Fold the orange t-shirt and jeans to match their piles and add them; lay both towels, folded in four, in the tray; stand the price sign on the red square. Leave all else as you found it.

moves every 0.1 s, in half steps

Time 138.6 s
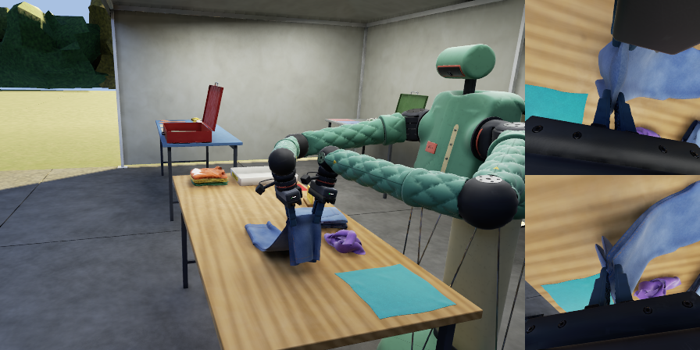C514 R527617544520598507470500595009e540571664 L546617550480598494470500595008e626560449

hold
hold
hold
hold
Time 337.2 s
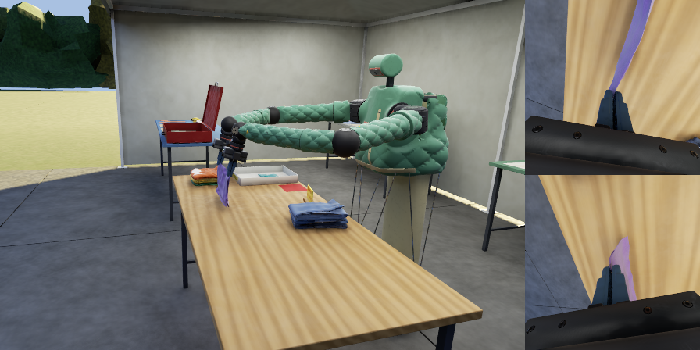C514 R444615744476597492592526530003e519558860 L462615686476597492592526529002e587560628

R483490494498500505500 L483490494498500505500
R491492496 L492494498
L500496500499500503500
hold
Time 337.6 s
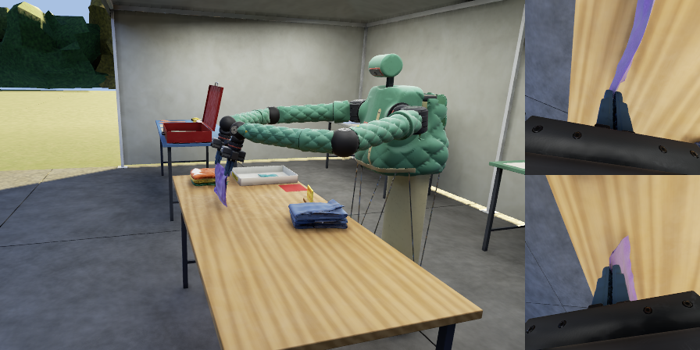C514 R441615743474596492592527529003e518558859 L460615686474596491592528529002e586560629

hold
hold
hold
hold
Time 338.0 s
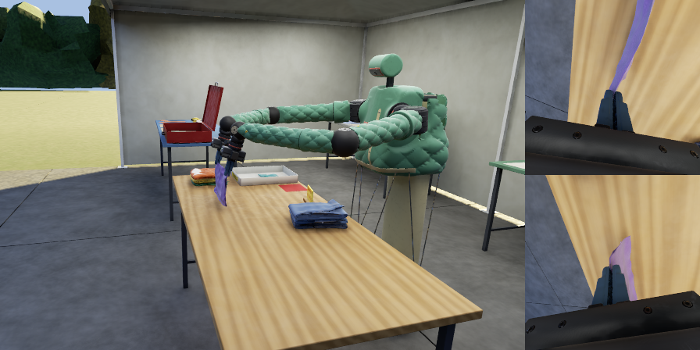C514 R441615743474596492592527529003e518558859 L460615686474596491592528529002e586560629

hold
hold
hold
hold
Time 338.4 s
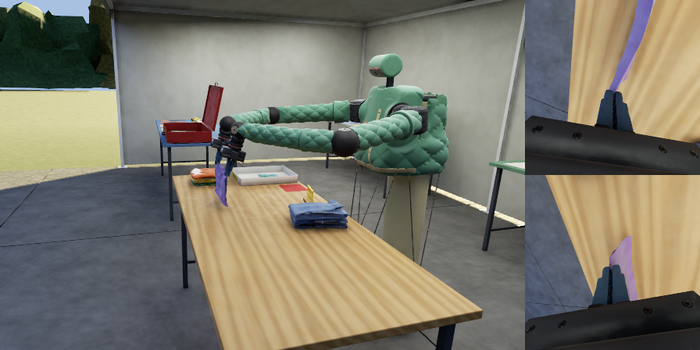C514 R442615743474596492592527529003e518558859 L460615686474596491592528529002e586560629

hold
hold
hold
hold
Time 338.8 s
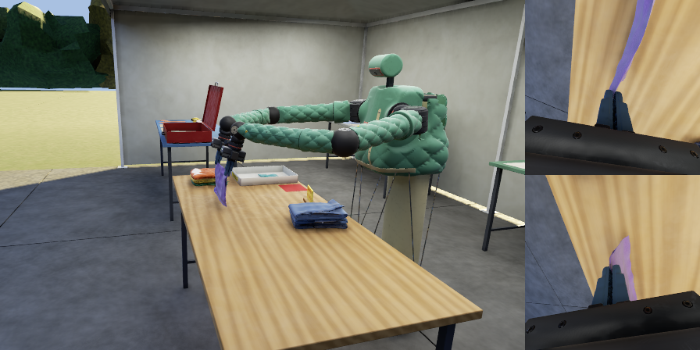C514 R441615743474596492592527529003e518558859 L460615686474596491592528529002e586560629

hold
hold
R508504502498500501500 L508504502e491508512
R516512505499500503500 L515514506499500503500e495512507
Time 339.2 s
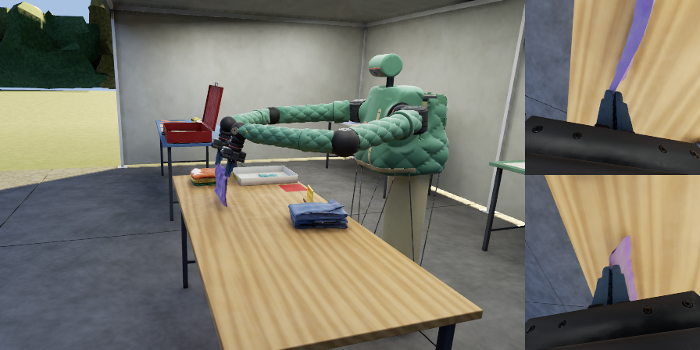C514 R442616744474596491591528529003e519558860 L461616686473596491592528529002e586560629

R525522507499500503500 L523522508e501518502
R528526509498500504500 L530526508499500503500
R533526509498500505500 L534526508498500505500
R535524510498500505500 L535522510498500505500
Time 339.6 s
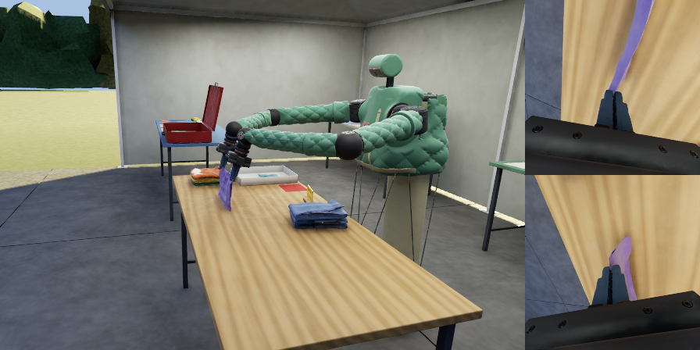C514 R448621745471595490591531529003e520562865 L466621688471595490591531529002e590562625

R538520511498500505500 L538518511498500505500
R539516512498500505500e505512513 L538516511498500505500
R541514511498500505500 L539516512498500505500
R542516513498500505500 L542518513498500505500
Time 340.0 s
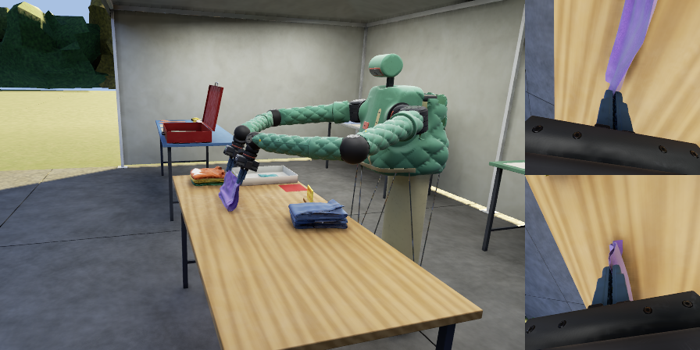C514 R456625748467594489589535528003e522563871 L474626690467594489589535528002e594565621

R541520511498500505500 L541518511499500507500
R539520512498500508500 L539518512498500508500
R539520512498500508500 L540520510498500508500e510516494
R538520511498500508500 L538522511498500508500e510516494
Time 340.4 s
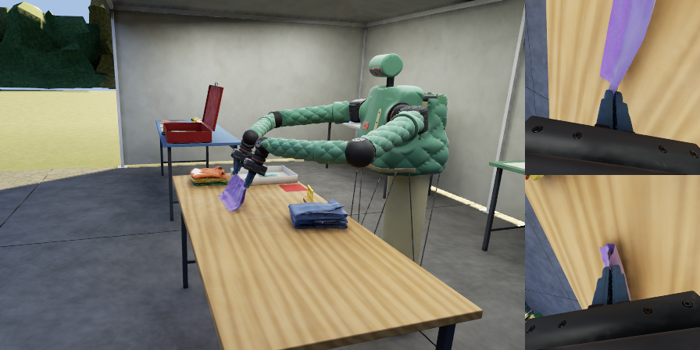C514 R465631751461591487587541528003e524566878 L483631693461591487587541528002e599568617

R538522511498500508500 L536522512498500508500e512518493
R535522510498500508500 L536522512496500509500
R535522510496500509500 L535522510497500511500
R535526510496500509500 L535526510499500510500
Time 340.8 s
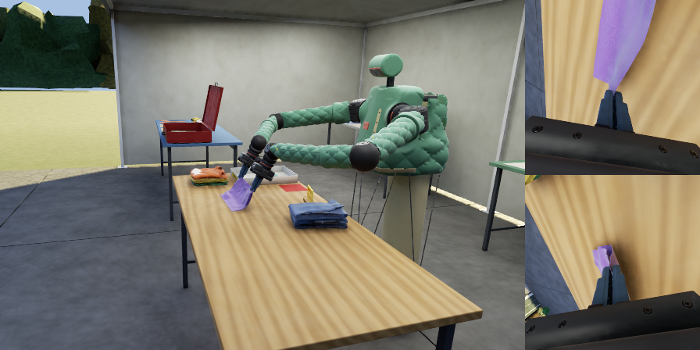C514 R473637753455588485584548527003e527570883 L491637696454588486584548527002e603571614

R535526510498500508500e507518508 L535526510498500508500
R534524508498500508500 L534524511496500509500
R533526509498500508500 L533526509496500509500
R535530510498500508500 L535530510498500508500
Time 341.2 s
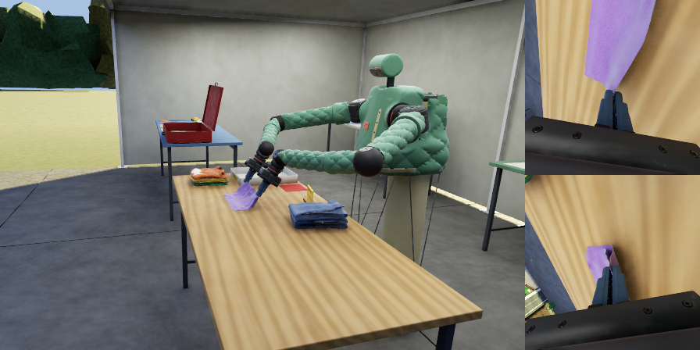C514 R480643756449585484581553526003e529574887 L498643698449584483581554525002e607576613

R534528511498500508500 L533528509498500508500
R531528510498500508500e515540510 L531528510498500508500
R532530507497500511500e521560509 L531530510497500511500
R530532508497500511500e526570510 L530530508497500511500
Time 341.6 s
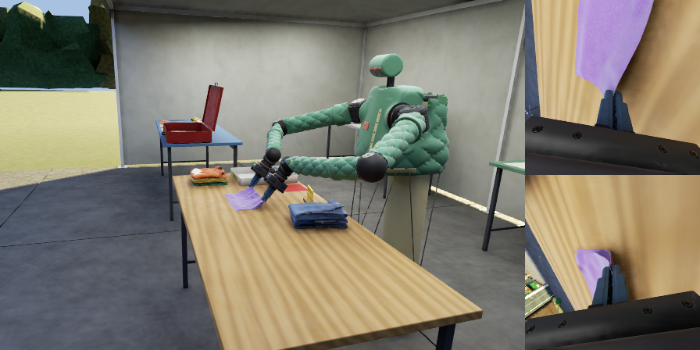C514 R487650758443580482577559524003e533582890 L505650700443580482577560524002e610581612

R527526508498500508500e528568509 L527528508498500508500
R523522508498500508500e529564507 L524522505498500508500
R516518505498500508500e523550503 L518518504497500506500
R513512502e515536498 L514512504498500505500
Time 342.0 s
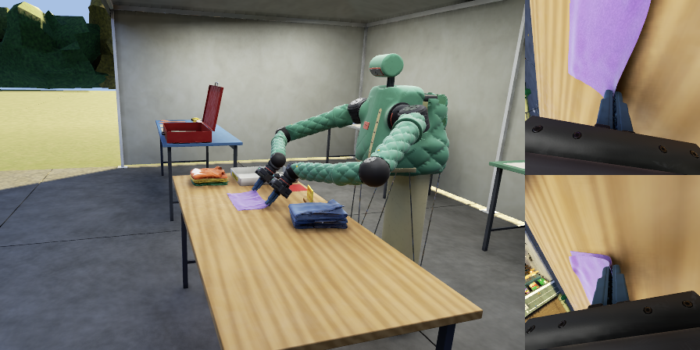C514 R491655759439577481573564523003e540595894 L509656701439577480573564523002e613586611

Re507522496
R503498501
hold
hold
R503496501501500502505 L503496501500500500515
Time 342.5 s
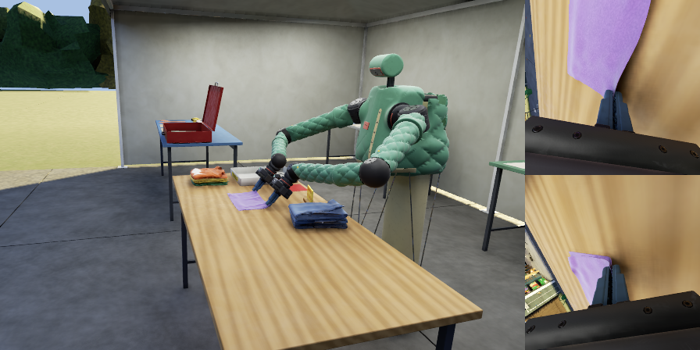C514 R491656759439577480573564523003e541597894 L509656702439576480573564523002e613587611

R504496500501500502511 L503496501500500500511
L503496501
R503494501500500500509
L504494500500500500506
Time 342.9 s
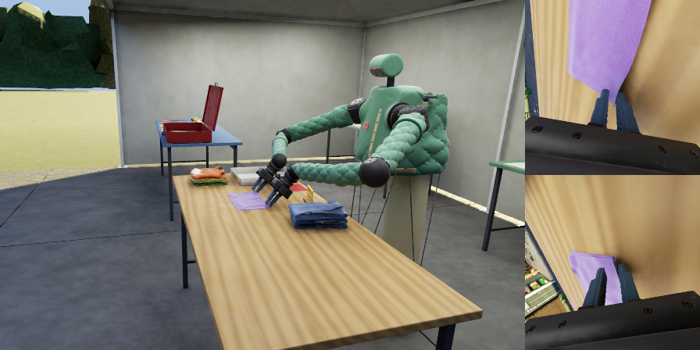C514 R492655759439577481573564524020e541597894 L509656702439577480573564523013e613586611

R503494501
hold
hold
hold
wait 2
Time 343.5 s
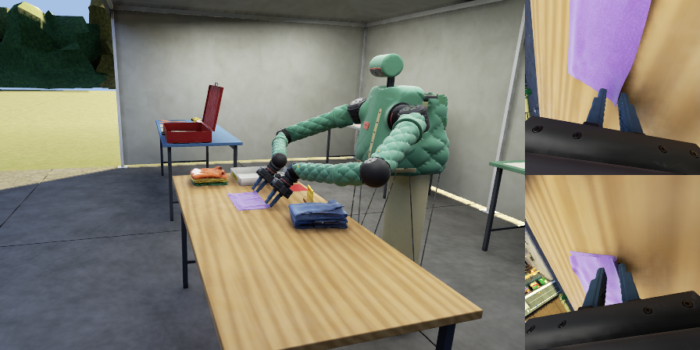C514 R492655759439577481573564524020e541597894 L510655702439577480573564523020e614586611

R515494503 L514494504
R526488506499500498500 L527488508
R533478509500500496500 L533478509501500497500e500488496
R533470509503500494500 L533470509502500492500
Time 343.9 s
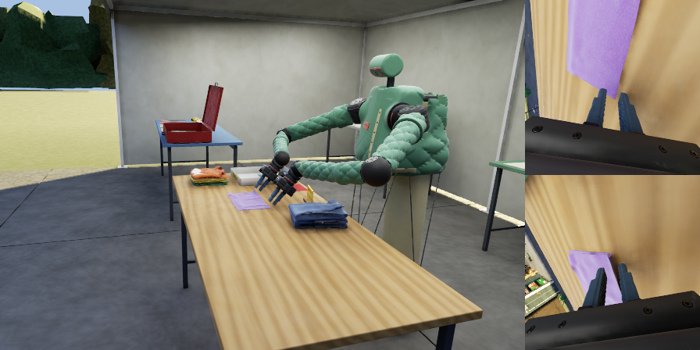C514 R497652761441578481574562524020e542597896 L515652703440578481574563523020e615585610

R525460507505500488500e486474496 L525460507506500485500
R516452505505500481500 L516452505507500480500
R510446501507500475500 L510446501508500477500
R504444500509500474500 L504444500507500475500
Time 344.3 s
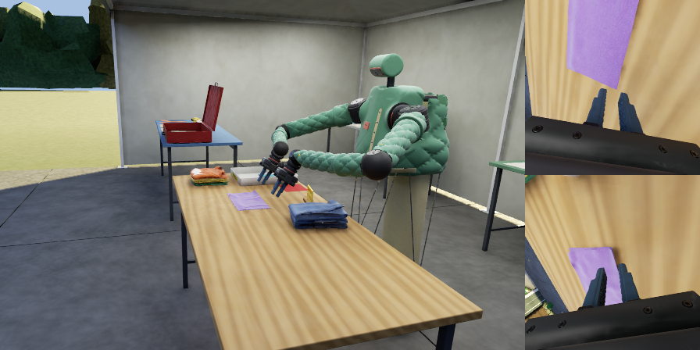C514 R500642762453587485583550526020e539590896 L518642704453587485583550526020e614578609

R500444500509500474500 L502446499507500475500
R499446498507500475500e477466479 L497446499507500475500
R496446498507500475500 L496446498507500475500
R494446497508500477500 L495446498507500475500
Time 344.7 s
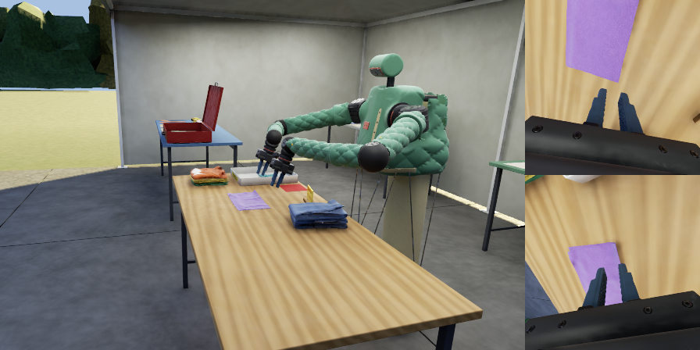C514 R499631762469595490590532529020e535583893 L517631704469595490590532528020e610571609

R494452497508500477500 L492452498508500477500
R493456495507500480500 L490458499507500480500
R493468495504500486500 L494468497504500486500
R495476498504500491500 L494474497502500492500
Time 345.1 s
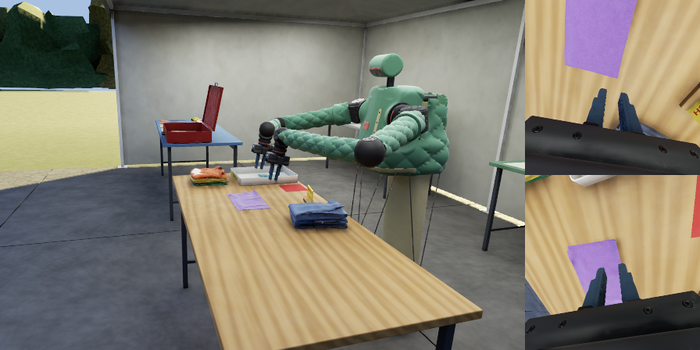C514 R497623761482598494594519530020e531579888 L515623703482598494594519530020e607566611

R500486500 Le491494505
hold
L502496499500500500500
L502496499
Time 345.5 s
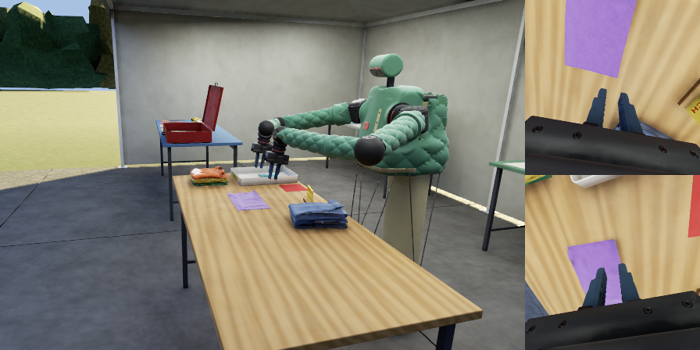C514 R497622761483598495594518530020e531578887 L514622703483598495594518529020e606565611

R500498500
hold
R500498500 L502498499
R500500500
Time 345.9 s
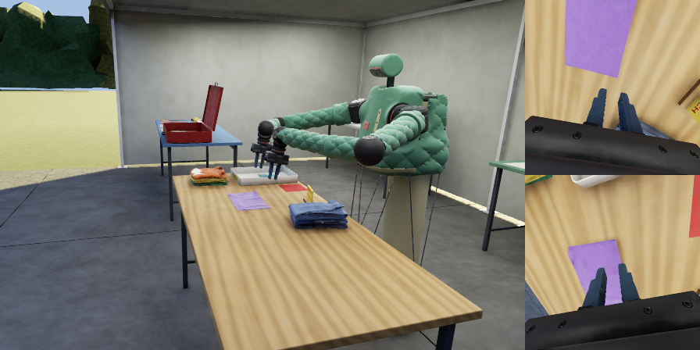C514 R496622761483598495594518530020e531578887 L514622703483598495594518530020e606565611

L502498499
hold
hold
R492496493499494498503 L502498503502492499503
R479498484501486497507 L501498511503484498507
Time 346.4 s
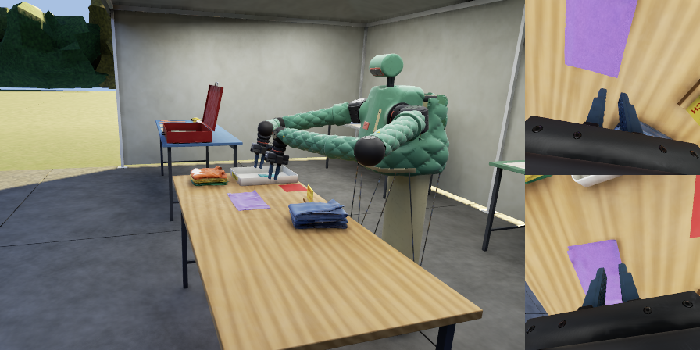C514 R495622760484599494593517532020e530578887 L514622703484598495593517532020e606565611

R470500476502476496500 L500500516503478498500
R463502468503470494508 L499502519505472497512
R461504464503468494500 L500504521507468496500
R462506466502468495505 L500506521507468496511
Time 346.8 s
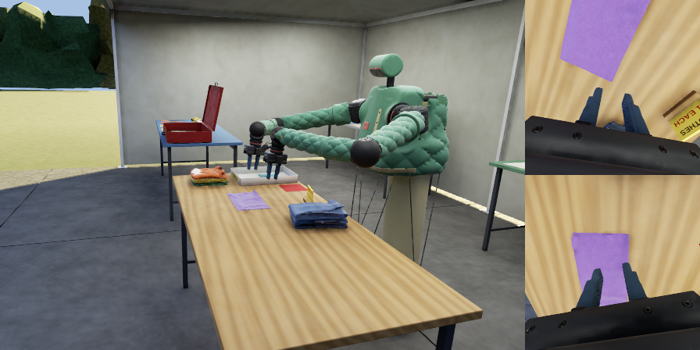C514 R487624754490599494585512551032e527578879 L514624707487599496585513551032e603568614

R465506467502468495500 L498508522505468497500
R468508468502468496505e481494446 L498508522505470497505
R468510468504468495500e482496444 L498512522505468497500
R471510468503470494505 L497512520505468497505
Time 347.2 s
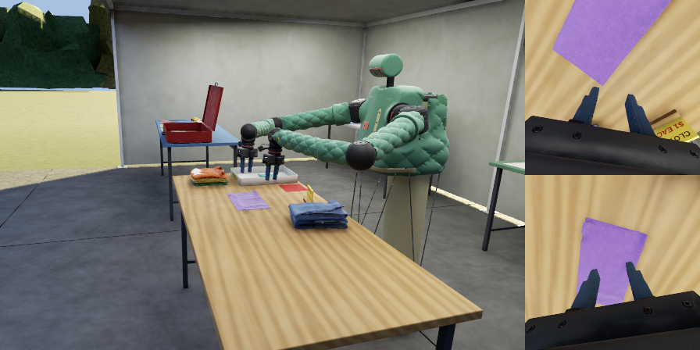C514 R479626747496600494571507570042e524576869 L513626712490599497571509570042e600571617

R475514468503468494500 L497514523507468496500e481518522
R477514472502468496505 L496514521507470496505
R479514471502468495500 L496514521505468497500
R483512473502470495504 L496514521505468497503
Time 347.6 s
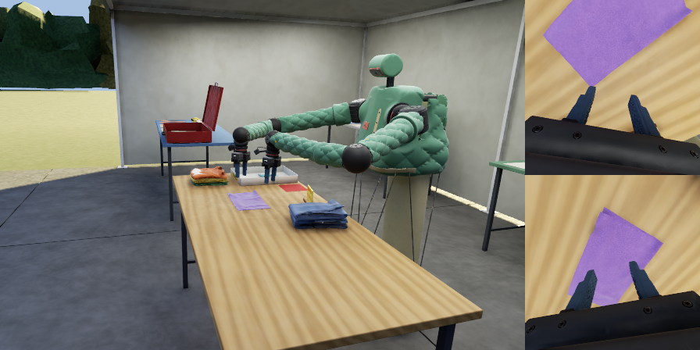C514 R473630740502600496551502586052e521577859 L511630716494600499551504586052e597575621

R487514473502468496500 L497516523505468497500
R488516475501468497500 L496516521504468500500
R490518474502468499500 L493518520503468501500
R490522474500468500504 L491522521500468500504
